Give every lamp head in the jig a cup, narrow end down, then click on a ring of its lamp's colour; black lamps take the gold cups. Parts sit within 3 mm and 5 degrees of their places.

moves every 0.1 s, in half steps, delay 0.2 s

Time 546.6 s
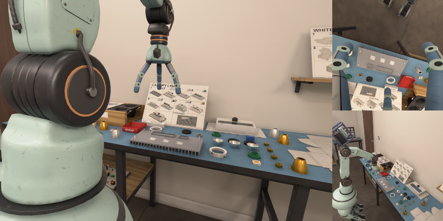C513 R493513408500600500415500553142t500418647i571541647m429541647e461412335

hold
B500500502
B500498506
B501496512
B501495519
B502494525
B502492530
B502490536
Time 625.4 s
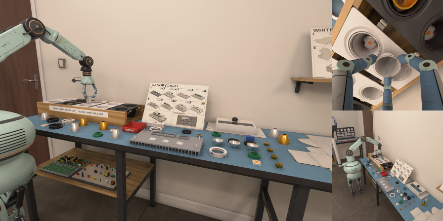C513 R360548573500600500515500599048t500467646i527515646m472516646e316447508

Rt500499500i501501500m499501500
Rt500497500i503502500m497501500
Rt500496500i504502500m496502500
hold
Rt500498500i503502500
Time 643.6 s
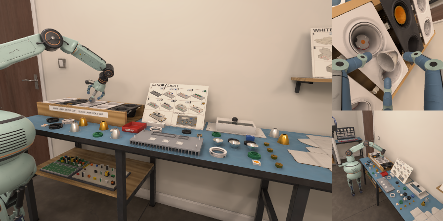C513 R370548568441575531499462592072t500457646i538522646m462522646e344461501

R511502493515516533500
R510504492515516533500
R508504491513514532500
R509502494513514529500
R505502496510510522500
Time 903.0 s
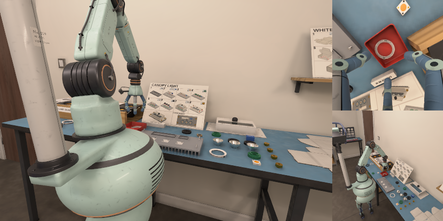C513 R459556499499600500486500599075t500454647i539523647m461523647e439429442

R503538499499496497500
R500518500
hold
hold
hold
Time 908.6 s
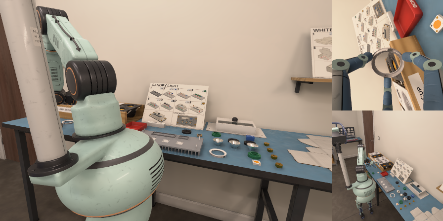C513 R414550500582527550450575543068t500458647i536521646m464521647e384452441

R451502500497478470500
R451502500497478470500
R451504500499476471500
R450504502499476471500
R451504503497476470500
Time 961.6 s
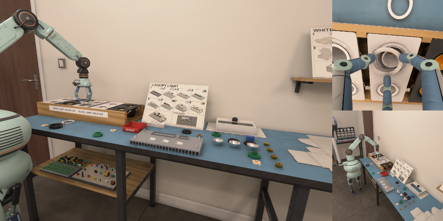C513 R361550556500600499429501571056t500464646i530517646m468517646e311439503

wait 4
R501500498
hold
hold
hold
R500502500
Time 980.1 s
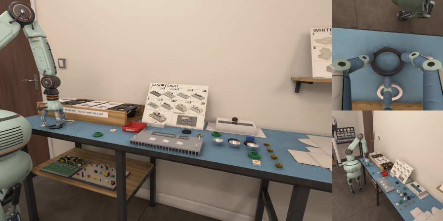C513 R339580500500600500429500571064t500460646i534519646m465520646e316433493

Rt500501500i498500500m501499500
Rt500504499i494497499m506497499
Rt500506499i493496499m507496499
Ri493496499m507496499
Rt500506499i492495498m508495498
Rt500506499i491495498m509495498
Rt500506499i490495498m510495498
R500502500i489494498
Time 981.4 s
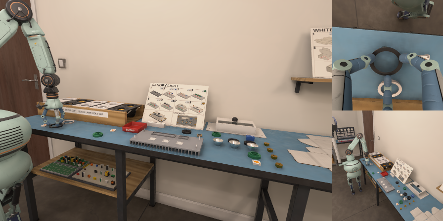C513 R339576500500600500429500571056t500464646i531517646m469518646e314431491

R499418528
R499440558
R497466585
R496480601
R496486608
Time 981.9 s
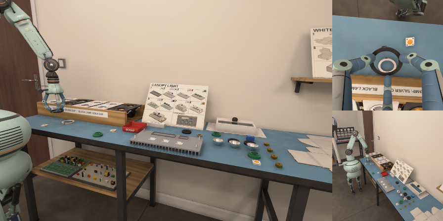C513 R339556509501600500429500571056t500464646i531517646m469518646e299421481

R496488613
R495488610
R497488611
R497488611
R496488613502500501500
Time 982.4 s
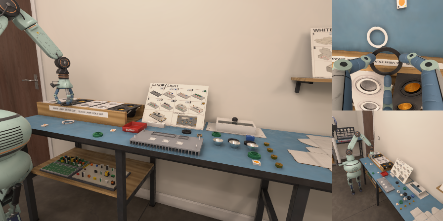C513 R338552539500600499429501571056t500464646i531517646m469518646e297426492

R495488610
R495488610
R497488611
R497490611
R495490610
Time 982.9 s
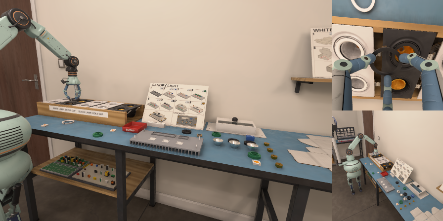C513 R336548570500600499429500571056t500464646i531517646m469518646e298437506

R496496601
R497506585
R499516558
R499520532
R500514512
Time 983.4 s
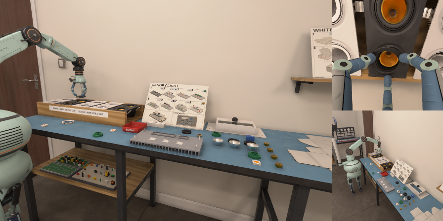C513 R335548596500600499429500571056t500464646i531517646m469518646e301454521

R501504503
hold
hold
R499504502
R499508502
R497514501
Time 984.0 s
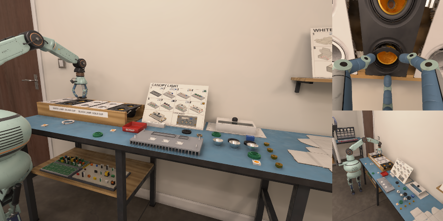C513 R335550599500600500429500571056t500464646i531517646m469518646e302459524

R497520501
R497524501
R499520502
R499514502
R500508500
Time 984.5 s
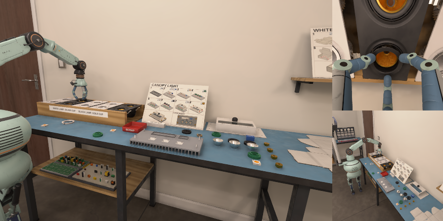C513 R335555599500600500429500571056t500464646i531517646m469518646e302461525

hold
hold
hold
Rm507495498
Ri501500500
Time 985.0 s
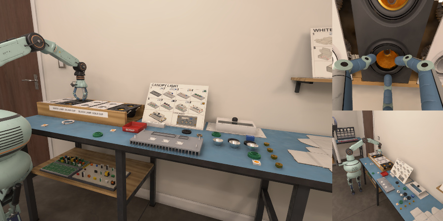C513 R335557600500600500429500571046t500465646i521512644m471518646e302462525

R498498499t500503500i503502501m504497499
R498496499t500499500i509505502m499500500
R499490497t500496501i512507503m495502501
R501486498t500495501i510506502m494503501
R504488498
R504492498m498501500
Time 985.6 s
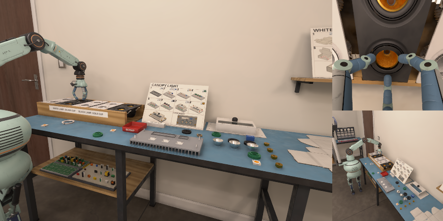C513 R335555599500600500429500571056t500463646i531517646m469518646e302461525

hold
R500498500
hold
hold
R499506502
R497512501
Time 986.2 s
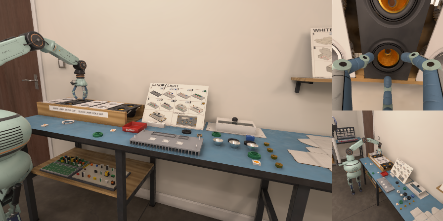C513 R336554599500600500429500571063t500460647i534519647m466520647e302460524

R497516501
R497518501
R500516500
R500510500
hold
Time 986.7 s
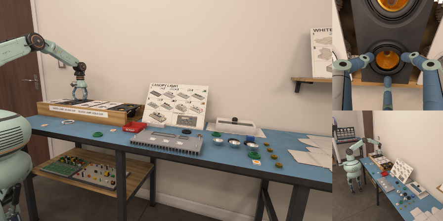C513 R335557599500600500429500571063t500460647i534520647m466520647e302462525

Rt500499500
Rt500506500i496498500m504498501
Rm504498500
R500504500i496497500m504498500
Rt500502499i497498499
Rt500505498i493496498m507496498
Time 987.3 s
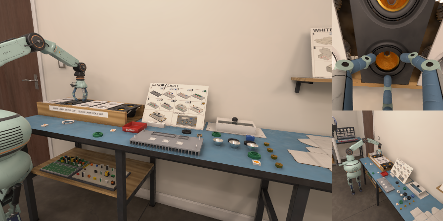C513 R335557599500600500429500571057t500465647i532519647m468518647e302462525

Rt500508498i489494497m511494497
Rt500509497i487493496m512493496
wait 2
R500508500t500509498
R500510500
R500516500
R501524498
R501532498
R500538500
R500538500
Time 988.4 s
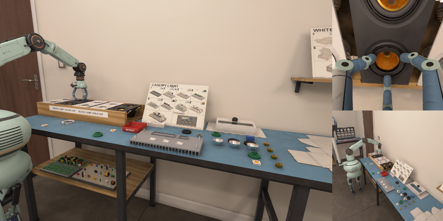C513 R335558599500600501429499571056t500466646i532518646m468518646e302462525

R500540500
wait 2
R500536500
R500530500
R500518500
R500508500
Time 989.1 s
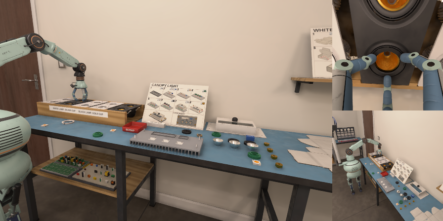C513 R335558599500600501429500571056t500466646i533519645m468518646e302463526

R500502500
R500498500
R500496500
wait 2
Rt500508498i489494497m511494497
R500500500t500503499i494497499m506497499
Rt500497500i500501500m500501500
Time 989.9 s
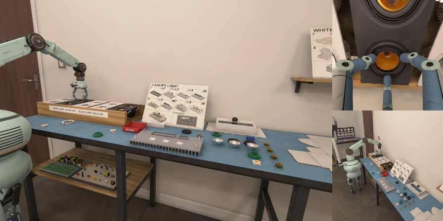C513 R335558599500600500429500571056t500466647i532518647m468518646e302462525

Rt500495500i502501500m497502500
Rt500494500i502502500
Rt500497500i502501500
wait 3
Rm499501501
R500496500t500499500
R500490500m498501501
R500482500m499501500
R501476498
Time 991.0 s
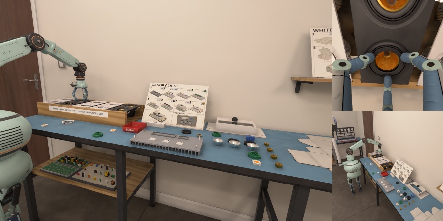C513 R335557599500600500429500571062t500461646i534520646m466520647e302462525

R501480498m501500499
R500490500
hold
hold
hold
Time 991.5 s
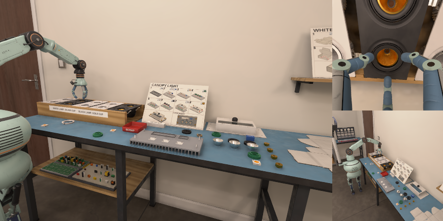C513 R335553599500600500429500571063t500460646i534520646m466520646e302460524

R501500487500496500500
R502500471500492500500
R506496445500486500500
R512494420500480500500
R514494405500476500500
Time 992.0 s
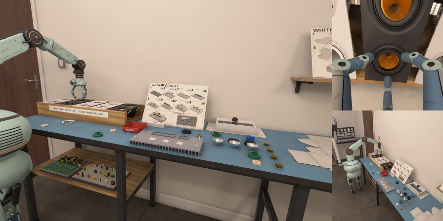C513 R335553595500600500426500568063t500460646i534520646m466520646e301457523

R511494399500474500500
R510494396498472499500
R512494397498472499500
R512494397497472501500
R513494395497472501500
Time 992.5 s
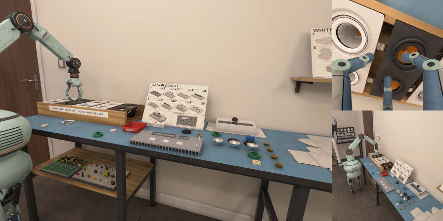C513 R339551568500600501412500548063t500460646i534520646m466520646e300439509

R514494398500472500500
R511494399500472500500
R512498401497472501500
R511506410497474501500
R508528430498474499500
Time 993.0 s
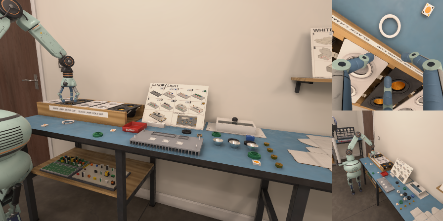C513 R342549540500600501403500523063t500460646i534520646m466520646e299427494

R505552454498472499500
R504572479498474499500
R501580494500478500500
R500564500500482500500
R500540500500488500500
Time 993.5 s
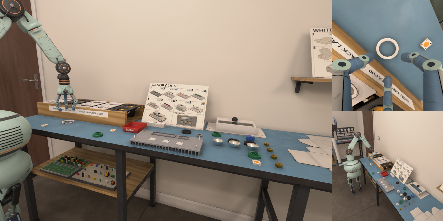C513 R344562526500600500400500498063t500460646i534520646m466520646e303427492

R500518500
hold
hold
hold
R500510500
R501524498
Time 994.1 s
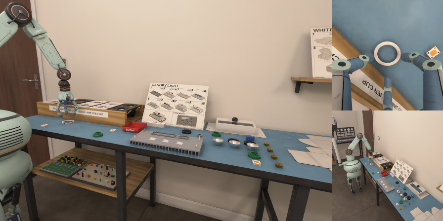C513 R344570526500600500400500491063t500460646i534520646m466520646e308433497

R501538498
R501546498
R501536498
R500522500
R500510500
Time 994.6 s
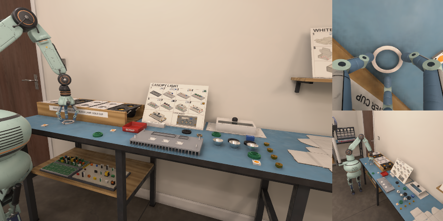C513 R344578525499600500400499491063t500460646i534520646m466520646e311437501

R500504500
hold
Rt500504500m503498500
R500502500500500500500m499500500
Rt500504500
Rt500504500
Rt500504500
Rt500501500i498498500m502499500
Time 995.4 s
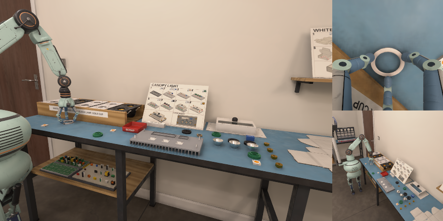C513 R344580525500600500400500491062t500462646i534520646m466520646e312439502

Rt500504499i493495499m506496499
Rt500505499i492495499m507495499
Rt500506499i492495498m507495499
Rt500505499i492495498m508495498
Rt500506499i492495498m509495498
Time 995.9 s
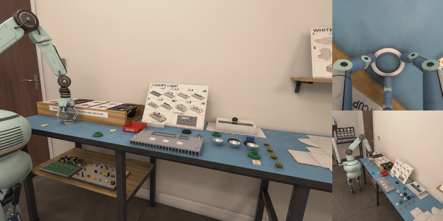C513 R344580525500600500400500491057t500465646i532518646m467519646e312439502

Rt500508499i491494498m510494498
Rt500508498
R500502500
R500492500
R500476500
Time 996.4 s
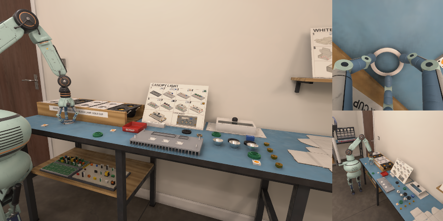C513 R344580525500600500400500491056t500465647i530518646m469520646e312439502

R498444499
R498416499
R497402501
R496402507
R488418528
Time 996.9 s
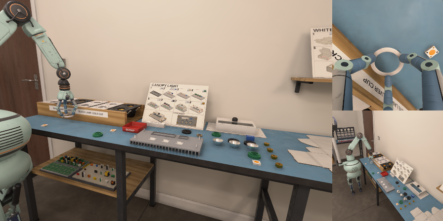C513 R344566525500600501400500491056t500465646i530518646m469520646e307432496

R476446551
R462474577
R454492594
R450500601
R451502599
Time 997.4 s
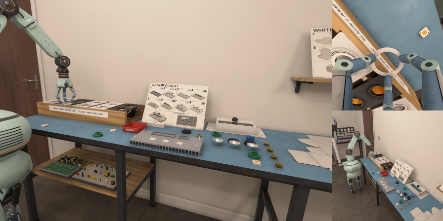C513 R337550539500600500400500491056t500465646i530518646m469520646e297425491

R450500601
R451500599
R451502599
R451502599
R450500601
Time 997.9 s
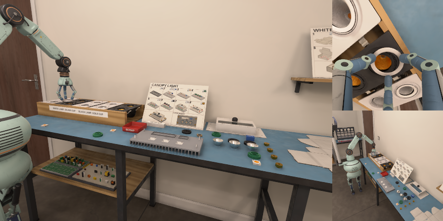C513 R323550566500600500400500491056t500465646i530518646m469520646e291433504

R451500599
R450502601
R450502601
R453500595
R459500585
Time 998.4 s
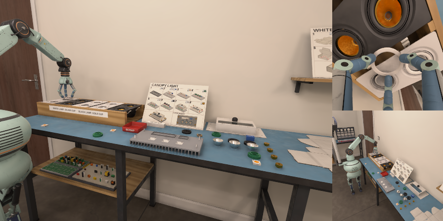C513 R309550594500600500400500491056t500465646i530518646m469520646e287446518

R468500563
R480502540
R491500518
R499500506
hold
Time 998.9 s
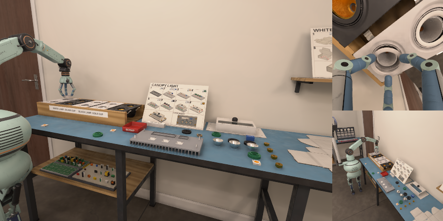C513 R301550611500600500400500491056t500465646i530518646m469520646e285462529

hold
R500504500
R499508502
R499516502
R499522502
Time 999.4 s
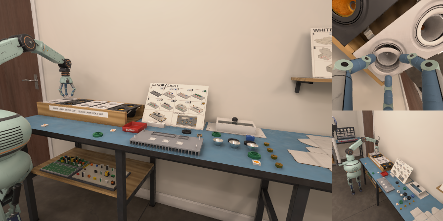C513 R300551611500600500400500491056t500465646i530518646m469520646e285463529

R499524502
R499520502
R500514500
R500506500
Rt500508498i493496498m509493497
